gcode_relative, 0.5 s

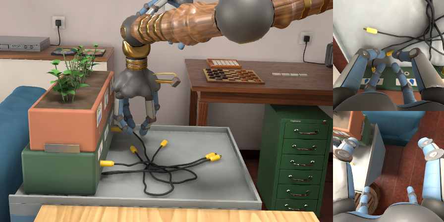R 746 -268 310, 44 21 -87, -33 -87 -37, 195, tips 0 -110 179, 109 0 179, 0 109 179, -109 0 179. L 740 110 81, 0 -10 -99, -73 68 -7, 34, tips 0 27 179, 27 0 179, 0 -27 179, -27 0 179. Camera 495 1308 510, 13 -95 -30, -99 -14 3

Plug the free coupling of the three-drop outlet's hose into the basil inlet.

T1 G91 G1 X0.1 Y0.2 Z0.0
T2 G91 G1 X1.7 Y-1.0 Z-42.5 A0.0 B0.0 C0.0 S34.2
